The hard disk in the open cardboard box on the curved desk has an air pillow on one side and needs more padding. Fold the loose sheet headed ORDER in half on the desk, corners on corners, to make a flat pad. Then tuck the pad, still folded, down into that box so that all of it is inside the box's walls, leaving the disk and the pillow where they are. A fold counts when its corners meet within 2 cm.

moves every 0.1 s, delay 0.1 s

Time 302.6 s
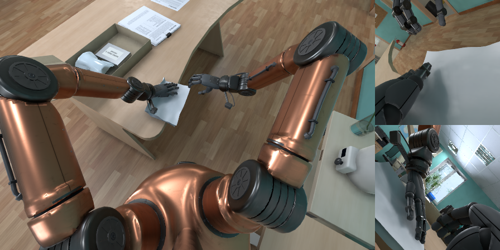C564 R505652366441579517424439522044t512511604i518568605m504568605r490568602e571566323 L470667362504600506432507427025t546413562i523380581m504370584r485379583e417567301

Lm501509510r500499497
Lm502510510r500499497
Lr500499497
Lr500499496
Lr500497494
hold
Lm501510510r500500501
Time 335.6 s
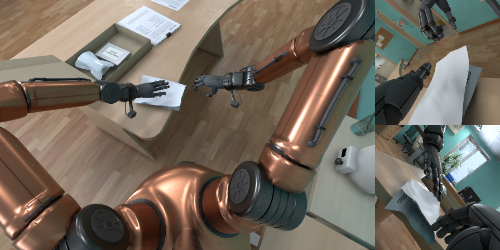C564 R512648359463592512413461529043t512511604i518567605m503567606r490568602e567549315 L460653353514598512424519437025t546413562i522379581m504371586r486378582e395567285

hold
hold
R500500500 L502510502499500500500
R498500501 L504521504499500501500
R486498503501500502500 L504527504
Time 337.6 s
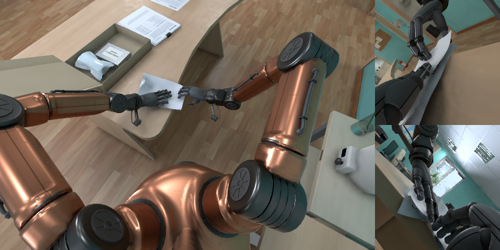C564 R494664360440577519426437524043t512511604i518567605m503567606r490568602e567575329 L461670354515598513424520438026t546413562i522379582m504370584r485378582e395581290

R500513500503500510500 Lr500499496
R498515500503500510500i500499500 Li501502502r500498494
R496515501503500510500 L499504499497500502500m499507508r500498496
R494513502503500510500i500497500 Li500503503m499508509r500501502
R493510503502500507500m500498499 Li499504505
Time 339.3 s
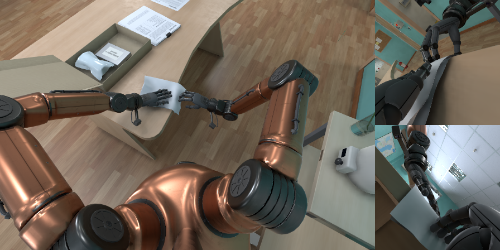C564 R492671360422558525445419518042t512511604i518564606m503567605r490568602e570595330 L462669354515598513424520439025t546413562i522380582m504371585r485379581e395581290

R514481493495500486500i500504499e506454492 Li499504504
R513477491494500483500i500504500
R511473490494500483500 Li499503503m498509509
R509471489494500483500 Li499502502
R506472488494500482500 Li500502502
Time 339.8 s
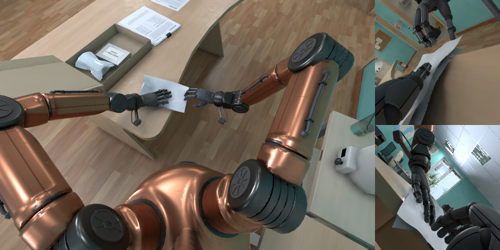C564 R501660356442579519425439525043t512511604i518567605m503568605r490568602e571570325 L462670354515598513424520439024t546413562i522381583m503372586r485379581e395581290

R504474488494499482500 Li500502502
R503483492496499488500 Li500502502
Li500502501
Li500501501
R500500501500500500500 Lm498510510
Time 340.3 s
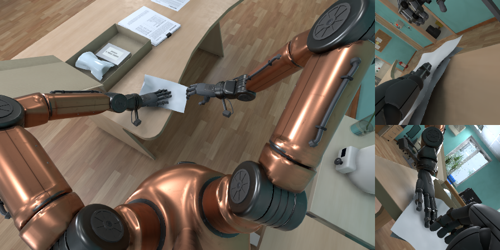C564 R504650351463592512412461528043t512511604i518567605m503568605r490568602e566549316 L462670354515598513424520438024t546413562i522381583m503371585r485379581e395581290

hold
L496504501497501502500i501501501
L491504503497502502500m499510511
L487505505498503502500i501500500
L487504505498503502500
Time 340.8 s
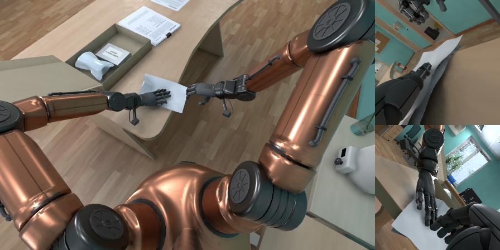C564 R504650351463592512412461528043t512511604i518567605m503568605r490568602e566549316 L460670355515598513423520440025t546413562i522380582m504370585r485379581e393584288

L490496503m497509510
L494486501m497509509
L498477499i500499500m497508507
L502470497m499504502e501476496
L504469492499499501500m501493493
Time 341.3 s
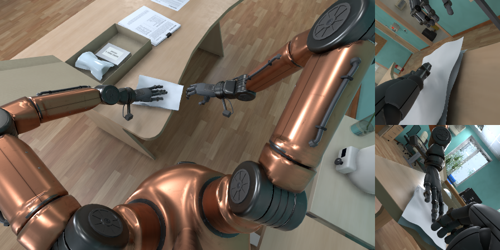C564 R504650351463592512412461528043t512511604i518567605m503568605r490568602e566549316 L456664356514598511421518442020t546413562i523380582m502380596r485379581e390584285

L506472486499498500500m502490490
L509481481500497500500i499500499
L511492478500497500500m501495494
L507498484500497500500i500500499m501496495
L502499493
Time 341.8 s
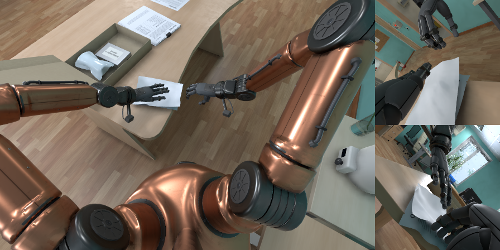C564 R504650351463592512412461528043t512511604i518567605m503568605r490568602e566549316 L460652347513599511423517438023t546413562i522380581m503375590r485379581e393566282

hold
L500500500m500497496
hold
hold
R496503499502499507500t500495500i500505500m500505500r500505500 L500509498500506500500
R493506499504499514500t500489500i500511500m500511500r500511500 L499518497500511500500
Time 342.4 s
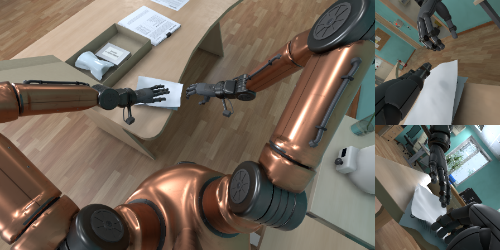C564 R504650351461591512413459528044t512511604i518567605m503568605r490568602e566549316 L461653346513598511423517438023t546413562i523380581m504374589r485379581e395563282

R491509499505499517500 L497522498500510500500
R491509499505498517500 L497521498500506500500
R491509498505498518500t500497500 L497520499500503500500
R491509498506498518500r500501500 L497519500
R491509499506498518500 L497518500
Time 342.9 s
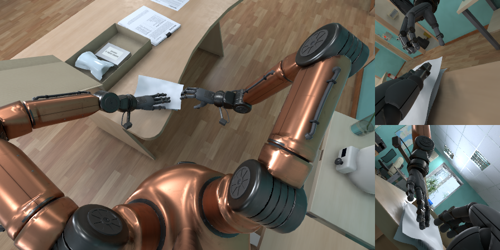C564 R498654350434573518430432520065t512500604i518578605m503578605r490578602e572566323 L459664345515598509416517449023t546413562i523380581m504374589r485379581e387582281

R491509500505498519500 L497516500
R492509500504498519500 L498510500
R493509500504498518500
R493508501505498516500 Lm499500499
R494508501504499514500 Li500500501m499500499
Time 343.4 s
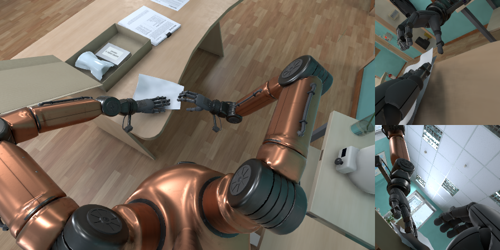C564 R493658350413544521457410511066t512500604i518578605m503578605r489579602e574590327 L459669345516598510416519449025t546413562i523379581m504370585r485379581e387588281

R496505501502499509500 Lm499500499
Lm499500499
Lm498501499
Lm498501498
R500501499
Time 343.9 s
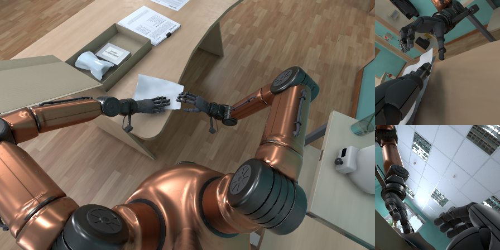C564 R491659351408534521467406508066t512500604i518578605m503578605r489579602e573601328 L459669345516598510416519449026t546413562i523379581m504370584r485379581e387588281

R501508498 Li500502502m499501498
R501515497 Lm500502500r500500501
R500517496 Lm500501502
R501517496 Lm501500502
R502515497 Lm501501504
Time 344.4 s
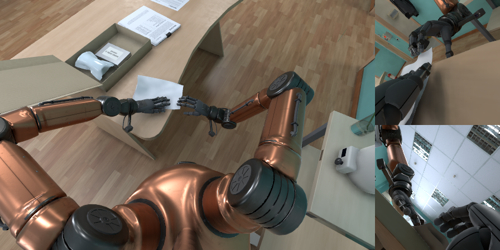C564 R491665349408534521467406508066t512500604i518578605m503578605r489579602e572605328 L459669345515598510416518449026t546413562i523379581m503370582r485378581e387588282

R502513498 Lm501502504
R501511500 Lm501503504
R500510500 Li499502502m501503504
R499509501 Lm501503505
R497508501 Li499502502
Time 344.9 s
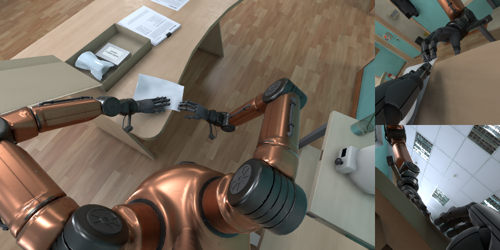C564 R492672349408534521467406508066t512500604i518578605m503579605r489579602e571611327 L459669345515598510416518449026t546413562i523379581m503370583r485378582e387588282

R495506502 Lm501504505
R494504502
R494503503
R494502503
Lm500505505
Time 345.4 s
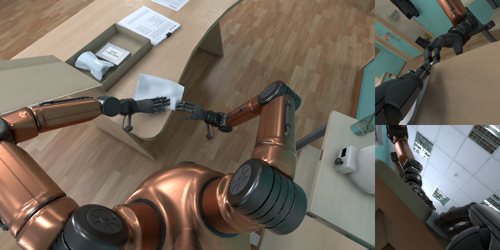C564 R489675350408534521467406508067t512500604i518578605m504580605r490579602e569615327 L459669345516598510416519449026t546413562i522380581m504370584r485378582e387588282

R498500501m499497501
Li500501502m500506506
hold
hold
Li501501501m501506507
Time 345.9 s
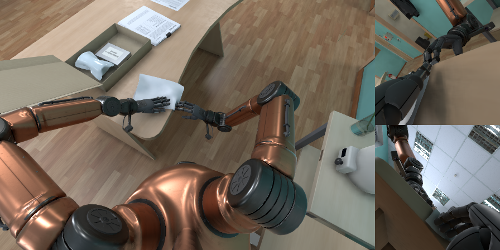C564 R488675350408534521467406508066t512500604i518578605m503578606r490579602e568615328 L459669345516598510416519449025t546413562i522380582m503370584r485378582e387588281

Rm500499500
R498499500500500502500 Lm501507507
R497499501501500504500 L499502499
R496498501501500505500 Lm500507508
R496496501501500506500m500501500
R497496501502500507500
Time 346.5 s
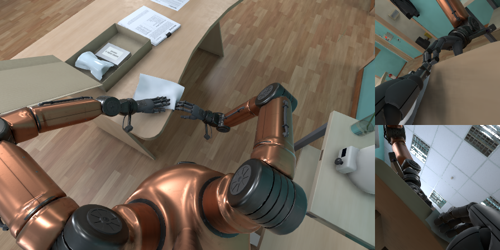C564 R487674350407529521472404507065t512500604i518578605m503577606r490579602e567617327 L459669345516598510416519449025t546413562i523380582m504370584r485378582e387588281

R498496501502500506500i500501500m500502500 Lm500508508
R498497501501500504500i500502500
Rm500503500 Li500501500m500508508
Lm500508508
hold
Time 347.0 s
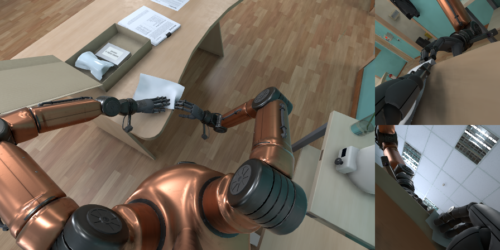C564 R486673351404520521480402504066t512500604i518578605m503578605r490579602e566621327 L459669345516598511416519449025t546413562i523380582m504371585r485378582e386588281

Ri499501500
hold
Lm500509509
R502500499499501499500
R506500498499501497500
R511497496499500494500
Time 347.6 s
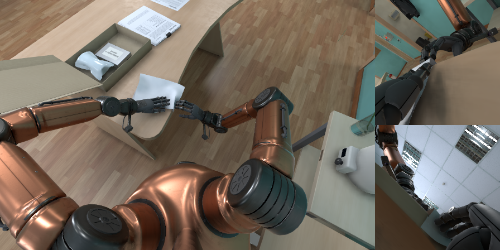C564 R487673350405522522479402505067t512500604i517579606m503579605r490579602e566621326 L459669345516598511416519449025t546413562i523380582m504371585r485378582e387588281

R516492495498500490500
R519487495496500485500i501499500m500499500
R520481497496500483500
R519477501496499483500 L499499499
R518476506496499482500 L499490499m501509509
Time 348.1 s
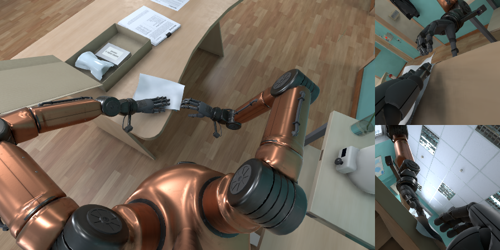C564 R497667349413545521456411510066t512500604i518578606m503579605r490579602e574602327 L459669345516598511416519449024t546413562i523381582m503371585r485378582e386588281

R517477510496500482500 L499480500
R516479513496500482500 L500472503
R515482513495500483500 L500470506m500495495
R513485513496500484500 L500472512499498500500m499493493
R510490510497500487500 L500478518500497500500m499493493
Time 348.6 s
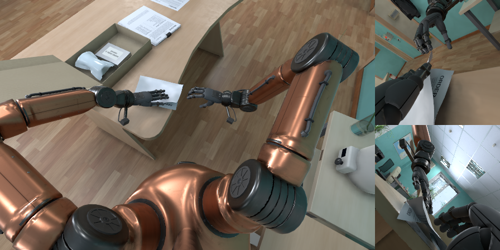C564 R505657354431570516432429516066t512500604i518578606m503579605r490579602e573573324 L458658347515598510416517449021t546413562i523381582m504378593r485378582e387580280

R505495505498500493500 L501488524500497500500
L501495526500497500500
L501499525500497500500
L501499520500497500500
L500500510
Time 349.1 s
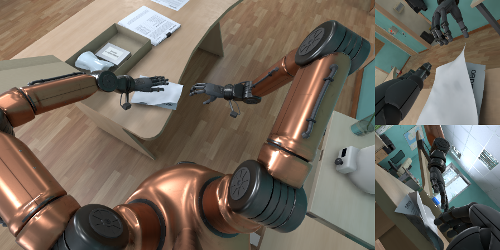C564 R508655356440579514423438518066t512500604i518578606m503579605r490579602e571565323 L459652360514599510419517444024t546413562i523381582m503371586r485378582e391579285

hold
hold
hold
R499501503501500504500 L505507502501497500500
R497502506503501508500 L509515503500494500500
R497503507503501509500 L508520503500495500500
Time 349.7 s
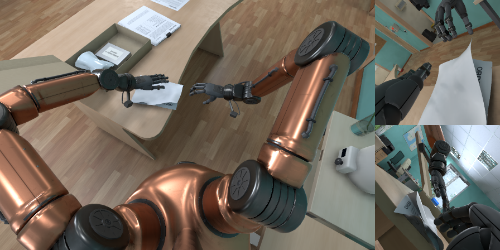C564 R508655357438577514425437518066t512500604i518578606m503579605r490579602e571566323 L459653362514598511421517442024t546413562i523381582m503371586r485378582e393580287

R496503507503501509500e508522503 L504521502
R496503507503502510500e508523503 L501522500500499500500
R497503507502502510500 L501521500
R496502507502501510500 L501520500
R496503507503501509500 L501519500
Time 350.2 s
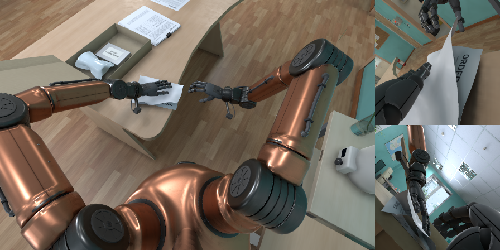C564 R506657361426564519438423516066t512500604i518578606m503579605r490579602e574578325 L462665363513599511424517438024t546413562i523381582m503371586r485378582e396583292

R496503507503501509500 L500511500
R497503507503502510500 L500505500
R496503507502502510500 L502503501500504501500i500500501
R496503507502501509500 L504502502499508501500m500503503e496522498
R496504507503501509500 L506502502499509501500m501503504e497525500
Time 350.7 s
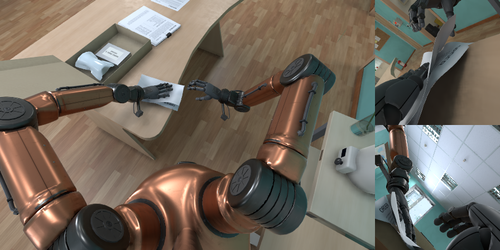C564 R503658365417550524452413514066t512500604i518578606m503579605r490579602e574590327 L462670363514598512423518438026t546413562i523380581m503369583r485377581e396589292

R496503507503501509500 L506502502499509501500m501504505r500502502
R498502504501501506500
Lm502505506
Li500501502
Lm502505506
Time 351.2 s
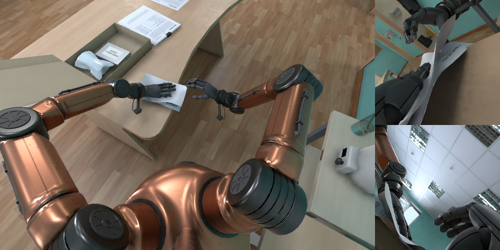C564 R501658368411537527464407511066t512500604i518578606m503579605r490579602e574598327 L465669364516598510417519448026t546413562i522379581m503369583r485378581e395597292

Lm503506506
Li500501500
Li500500499m503506507
Li500501501m503506507
L500502499499501502500r500502502
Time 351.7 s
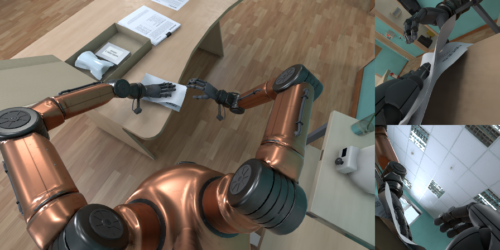C564 R501658368411537527464407511066t512500604i518578606m503579605r490579602e574598328 L465669364516598511417519448026t546413562i523379581m503370584r485378582e395597292

Li500501501m503507507
Lm503507507
Lm503507507
hold
Li500499500r500501501
Lm503507508r500500501
R494504501501499501500
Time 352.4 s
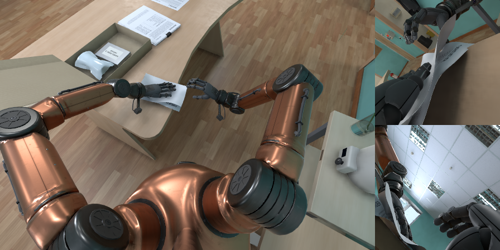C564 R501658368411537527464407511066t512500604i518578606m503579605r490579602e574598328 L465669365516598511416519448025t546413562i523380581m503371585r485379582e395597292

R487510502501499503500 Li500500499
R486515502501499503500 Lm503508508r500500499
R492517502 Li500499498m503507507r500499498
R498517501 Li500499498m503508508r500499498
R501516500 Lr500499499
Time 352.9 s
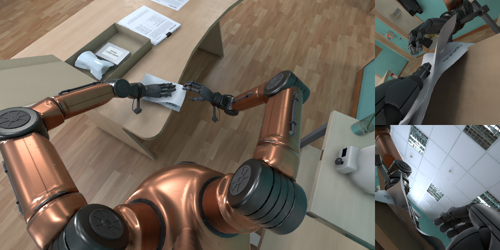C564 R497664369410534526467406509066t512500604i518578606m503579605r490579602e570606329 L465669365516598511417519448025t546413562i523380582m503371585r485379583e395597292

R502515499
R502513499 Lr500499498
R500511500 Li500499497m503508508r500499497
R498509501 Li500499497
R497507501 Li500499496r500499498
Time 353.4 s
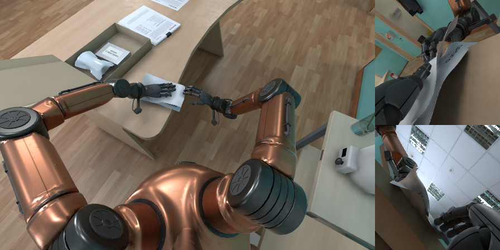C564 R497672368410534526467406509066t512500604i518578606m503579605r490579602e568614328 L465669365516598511417519448025t546413562i523380582m504371585r485379583e395597292

R496506502
R495504502 Li500499497m503509508r499499497
R494502502 Li500501501r499499497
R495500502500500501500 Lr499498496
R495499502501500503500 Li500502503r499498495
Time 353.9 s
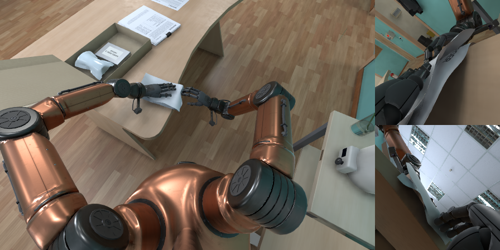C564 R495674369410534526467406509066t512500604i518579605m504579605r490579602e565617328 L465669365516598511417519448025t546413562i523379579m504371585r485379583e395597292

R495498501501500505500i499500500 Lm503508509r499497494
R496497501502500506500 Lr500498497
R497496501502500506500 Li500499500r500501501
R497496501502500506500
R498497501501500505500 L500504498498501502500r501502503
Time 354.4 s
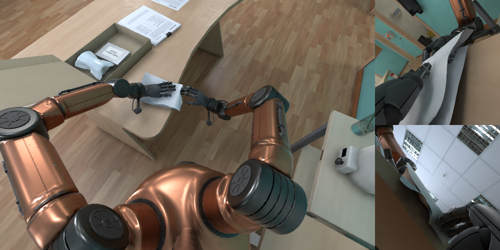C564 R493673370407525526476403507066t512500604i517578605m504578605r490579602e563621328 L465669365516598511417519448025t546413562i523380581m504371585r485376579e395597292

Lm502509509
Ri501501500m500501500 Lm502509509
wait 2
Lm502510509
R501500499500500499500i501501499
R506500498500500498500
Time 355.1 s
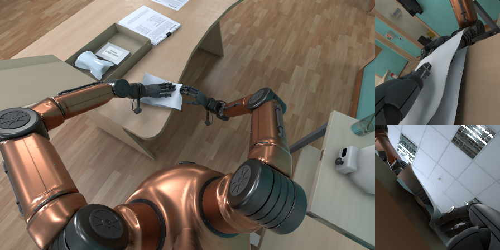C564 R492672370406521527480402506066t512500604i518578606m504578605r490579602e562623327 L465669364516598511417519448025t546413562i523379581m504371585r486378582e395597292

R512498496499500495500 Lm502510510
R516493494497500490500
R518486493496500486500i499500501
R518481491495500483500
R517478489495500482500 L500500499
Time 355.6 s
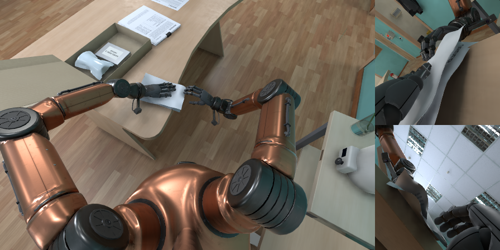C564 R499669368410535526467406510067t512500604i518579605m504579605r490579602e569611328 L465669364516598511417519448025t546413562i523379581m504371585r486378582e395597292

R514476487495499483500 L500490499m501511511
R511476487495499483500e507442493 L499480499m501510510
R509478486495500482500e504445490 L498473499
R509481485495500482500 L498469497m499497497
R508486485495500484500 L494470494500498500500m499492492
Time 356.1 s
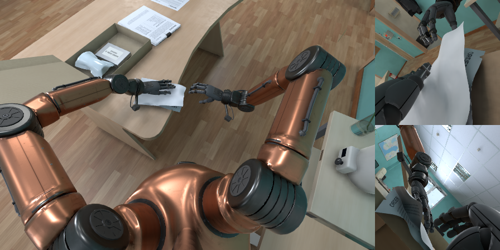C564 R507659361427565521438424518066t512500604i517579606m504579605r490579602e575579325 L464662364515598509416518449020t546413562i523379581m505381595r486378582e395591291

R506490488496500487500 L490474490500497500500
R503494494497499492500 L488484485500496500500m499494494
R501498499 L489494484500495500500
R500500501500500500500 L493499490
R500500500
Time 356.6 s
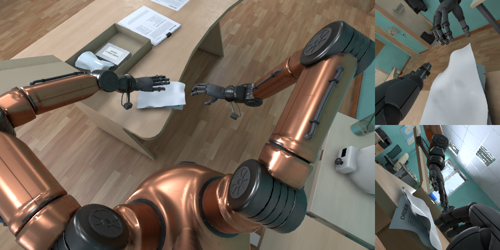C564 R510655356441579516424439522066t512500604i517579606m504579605r490579602e573564321 L459651358514598511419517444025t546413562i523379581m504371586r486378582e391579285

hold
hold
hold
R495501507502500507500 L497506492500503500500
R490503513504500515500 L494513485500505500500
R487505516505500518500 L493519486500505500500
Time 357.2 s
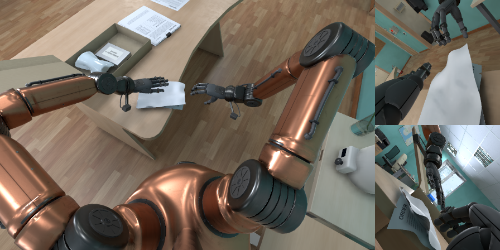C564 R509655357438576518427435521066t512500604i517579606m504579605r490579602e573567322 L458652356514598510419517445025t546413562i523379581m504371585r486378582e389579283

R486505516506500518500 L495522490500504500500
R487505516506500518500 L497525494
R487504517505500518500 L499525497
R487504516505500518500 L499524498
R487504514505500516500 L499521498
